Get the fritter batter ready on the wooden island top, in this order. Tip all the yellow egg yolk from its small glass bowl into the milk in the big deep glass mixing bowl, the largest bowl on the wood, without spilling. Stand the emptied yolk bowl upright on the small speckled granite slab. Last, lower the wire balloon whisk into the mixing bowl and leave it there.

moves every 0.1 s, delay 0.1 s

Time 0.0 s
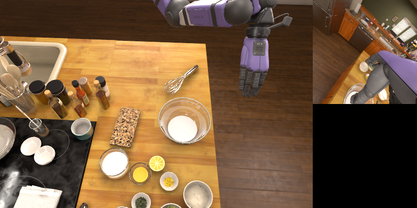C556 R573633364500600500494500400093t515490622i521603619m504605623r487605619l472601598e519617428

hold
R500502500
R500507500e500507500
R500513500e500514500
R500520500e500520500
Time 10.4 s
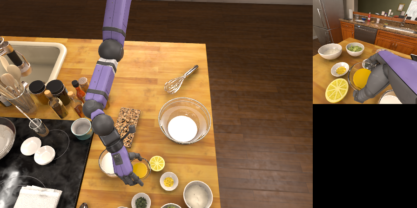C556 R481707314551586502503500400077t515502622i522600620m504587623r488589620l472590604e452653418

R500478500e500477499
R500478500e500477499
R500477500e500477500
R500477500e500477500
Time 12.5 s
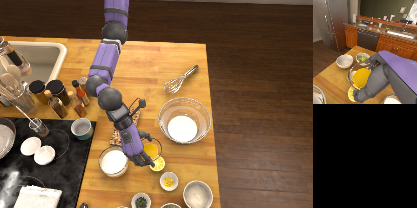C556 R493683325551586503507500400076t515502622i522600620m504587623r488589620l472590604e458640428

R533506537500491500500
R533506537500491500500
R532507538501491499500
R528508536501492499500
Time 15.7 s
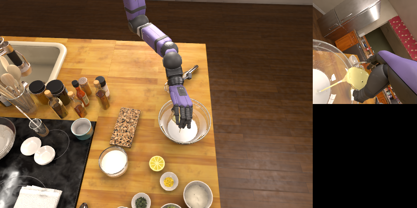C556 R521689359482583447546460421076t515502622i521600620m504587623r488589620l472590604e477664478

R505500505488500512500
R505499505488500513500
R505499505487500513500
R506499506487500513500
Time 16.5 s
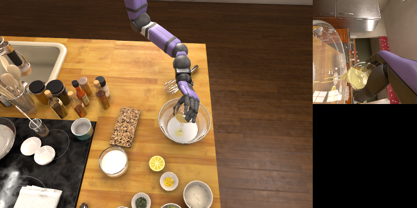C556 R525687362458548423562453437076t515502622i521600620m504587623r488589620l472590604e479664481

R504500503492500509500
R503501503493500507500
R502501502494500506500
R503501502495500505500t501516500i500495501
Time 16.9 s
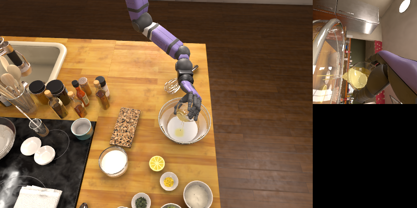C556 R526687363452533418567454442076t515502622i521600620m504587623r488589620l472590604e481664480

R502501502495500505500
R502501502495500505500
R501501501496500504500
R502501502496500504500
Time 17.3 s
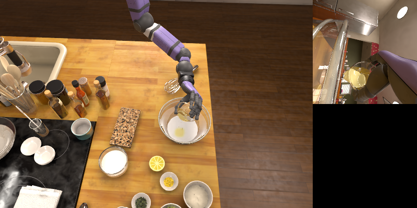C556 R527687364450523416571455446076t516502622i522600620m504587623r488589620l472590604e483663479

R502500502496500504500
R502500502496500504500
R501501501497500503500
R501501501497500503500
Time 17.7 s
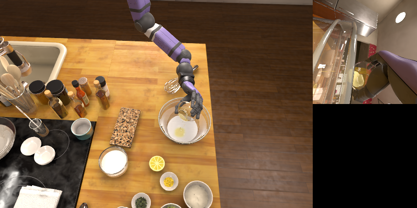C556 R527687365449515415573456448076t516502622i522600620m504587623r488589620l472590604e484663479

R501501501497500503500
R502501501497500503500
R502500501497500503500
R501500501497500503500
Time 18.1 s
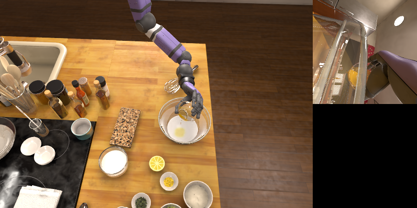C556 R528687365449509415575457450076t516502622i522600620m504587623r488589620l472590604e486662478

R500501501497500503500
hold
R500500500499500501500
hold
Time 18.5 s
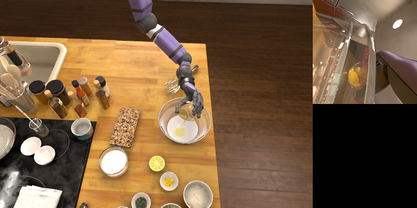C556 R528687365449504414577458452076t516502622i522600620m504587623r488589620l472590604e487662477

hold
hold
hold
Rt499516500
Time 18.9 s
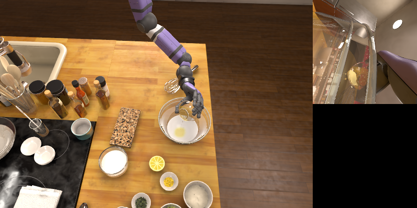C556 R528687365449504414577458452076t516502622i522600620m504587623r488589620l472590604e487662477

hold
hold
hold
hold
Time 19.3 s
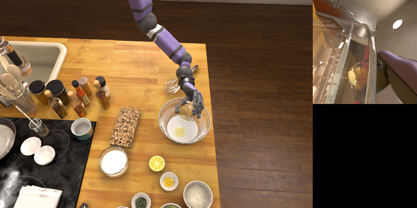C556 R528687365449504414577458452076t515502622i522600620m504587623r488589620l472590604e487662477

hold
hold
hold
hold
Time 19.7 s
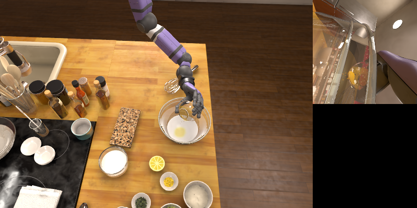C556 R528687365449504414577458452076t515502622i522600620m504587623r488589620l472590604e487662477

hold
hold
hold
hold
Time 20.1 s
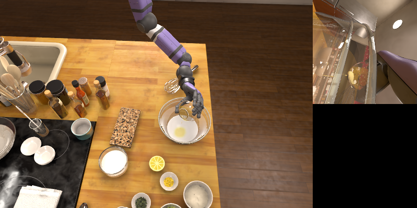C556 R528687365449504414577458452076t515502622i522600620m504587623r488589620l472590604e487662477

hold
hold
hold
hold
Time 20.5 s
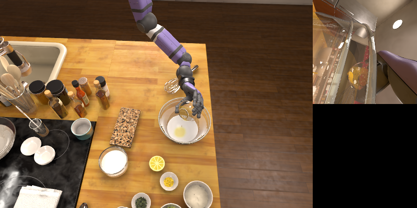C556 R528687365449504414577458452076t515502622i522600620m504587623r488589620l472590604e487662477

hold
hold
hold
hold
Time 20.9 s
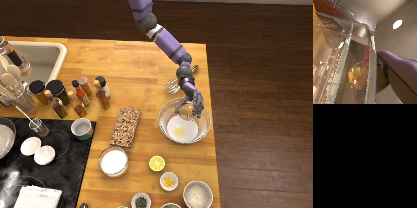C556 R528687365449504414577458452076t515502622i522600620m504587623r488589620l472590604e487662477

hold
hold
hold
hold
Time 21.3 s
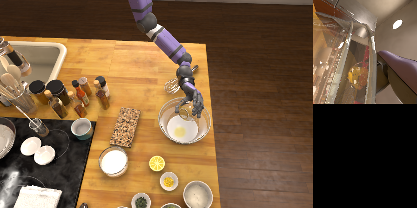C556 R528687365449504414577458452076t515502622i522600620m504587623r488589620l472590604e487662477

hold
Rt501516500i500496501m500493499
hold
hold
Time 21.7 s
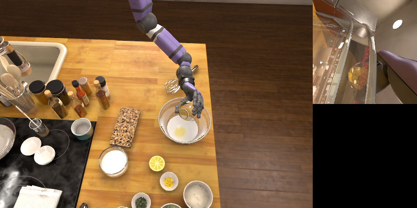C556 R528687365449504414577458452077t515502622i522601620m504587623r488589620l472590604e487662477

hold
hold
hold
hold
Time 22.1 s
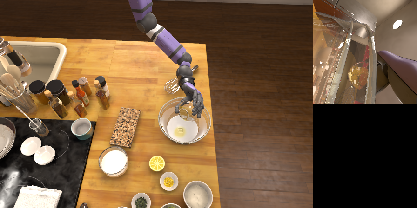C556 R528687365449504414577458452077t516502622i522601620m504587623r488589620l472590604e487662477

hold
hold
hold
hold
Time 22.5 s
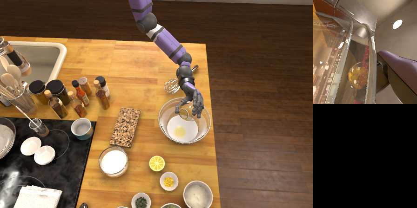C556 R528687365449504414577458452077t516502622i522601620m504587623r488589620l472590604e487662477

R500500499502500498500
R499499498505500495500
R497498497507500493500
R496497497509500491500
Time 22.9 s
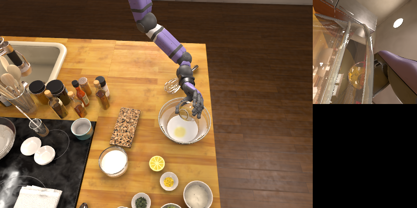C556 R528687365449508414576457451077t516502622i522601620m504587623r488589620l472590604e486662477

R496497496511500489500
R495497495512500488500
R494498494513500487500t499515500
R494498494514500486500
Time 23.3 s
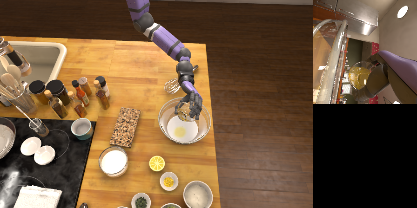C556 R526687363451528417569454444077t516502622i522601620m504587623r488589620l472590604e482663480

R495498494514500486500
R494499494514500487500
R494500494513500486500
R494500494513499486500
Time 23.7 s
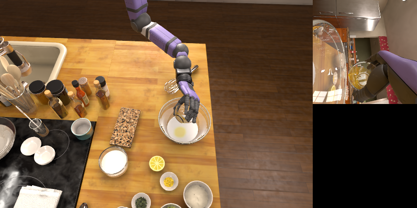C556 R524688361459553425560454434077t515503622i522601620m504587623r488589620l472590604e479664480

R494501495514499486500
R494500494514500486500
R495499494514500486500
R495499494514500487500
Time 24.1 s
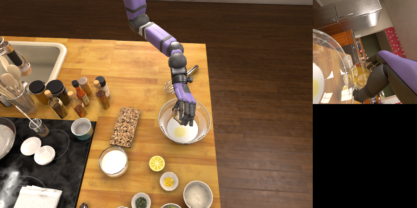C556 R522689360472573438551456426077t515503622i522601620m504587623r488589620l472590604e477664479

R495498495514500487500
R495498495513500486500
R495497495513500486500
R493497496513500486500
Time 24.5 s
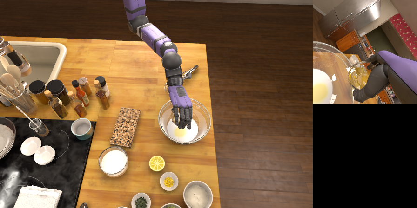C556 R521689358488588454543462418077t515503622i522601620m504587623r488589620l472590604e477664476

R483490499510505487500
R472485504507510488500
R467485508505513488500
R465489507504514488500
